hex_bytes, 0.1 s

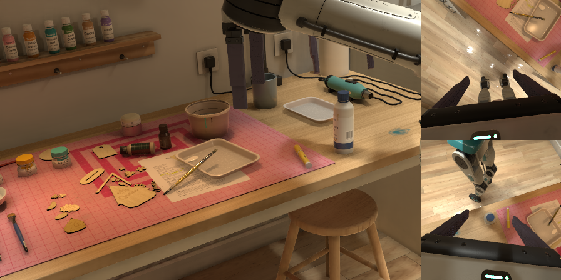R 305 441 1425, 0 88 -48, -100 -1 -1, 128. L 42 339 1007, 0 100 0, 30 0 95, 128. Camera 678, -4 40 92, 100 9 0

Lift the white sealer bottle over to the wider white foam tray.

7B97AA837762897920000800801800800800800000
